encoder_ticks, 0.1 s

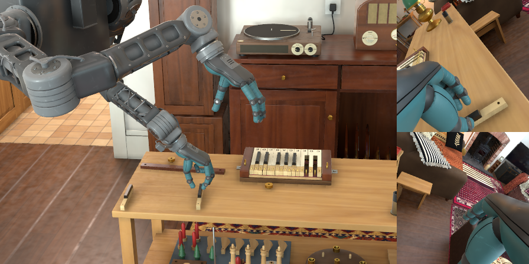R joints 82 31 -75 101 -129 87 -113, 587 -60 465, 0 0 -100, 100 0 0, 96, tips 15 -12 123, 21 106 124, 4 106 125, -13 107 122. L joints -40 13 -12 118 -29 -51 57, 281 251 57, 1 0 -100, -90 -43 -1, 19, tips 15 -29 125, 24 -64 125, 6 -64 125, -10 -40 66. Torso joints 514. Base. Camera 1244 -1328 1019, -48 79 -39, 86 50 -4
2978,2396,1191,3202,576,3041,759,96,15,-12,123,21,106,124,4,106,125,-13,107,122,1591,2199,1915,3391,1719,1469,2695,19,15,-29,125,24,-64,125,6,-64,125,-10,-40,66,514,0,0,2048

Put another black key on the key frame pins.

2978,2396,1190,3202,576,3041,759,96,15,-12,123,21,106,124,4,106,125,-13,107,122,1597,2196,1916,3373,1716,1481,2699,20,15,-30,124,24,-64,125,6,-64,125,-10,-40,65,514,0,0,2048
